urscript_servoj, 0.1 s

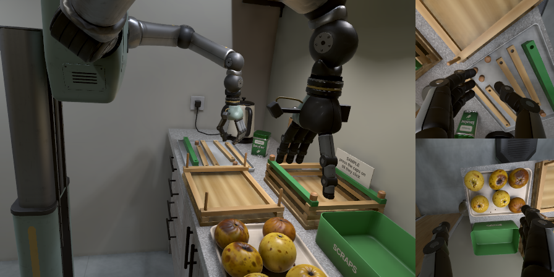R joints -37 126 27 98 -70 25 33, 505 -454 301, 0 0 -100, 0 100 0, 126, tips 0 -75 145, 23 74 147, 0 74 147, -23 74 147. L joints 94 40 -108 97 -70 -1 108, 552 220 142, 5 -4 -100, -79 61 -6, 34, tips 0 27 145, 23 -25 146, 0 -25 147, -23 -25 147. Torso joints 920. Base. Camera 198 -934 521, 21 93 -31, 98 -19 8
servoj([-0.6490, 2.1991, 0.4731, 1.7167, -1.2190, 0.4408, 0.5702]) # right
rq_move(0) # right
set_thumb([0.000, -0.075, 0.145]) # right
set_index([0.023, 0.074, 0.147]) # right
set_middle([0.000, 0.074, 0.147]) # right
set_ring([-0.023, 0.074, 0.147]) # right
servoj([1.6322, 0.7037, -1.8932, 1.6851, -1.2218, -0.0093, 1.8878]) # left
rq_move(186) # left
set_thumb([0.000, 0.027, 0.145]) # left
set_index([0.023, -0.025, 0.146]) # left
set_middle([0.000, -0.025, 0.147]) # left
set_ring([-0.023, -0.025, 0.147]) # left
set_torso([0.920])
set_base([0.000, 0.000, 0.0000])

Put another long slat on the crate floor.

servoj([-0.6477, 2.1990, 0.4733, 1.7171, -1.2201, 0.4418, 0.5700]) # right
servoj([1.6026, 0.6969, -1.8802, 1.5895, -1.2122, -0.0108, 1.9665]) # left
set_thumb([0.000, 0.026, 0.145]) # left
set_ring([-0.023, -0.026, 0.147]) # left
set_base([0.000, 0.000, -0.0002])
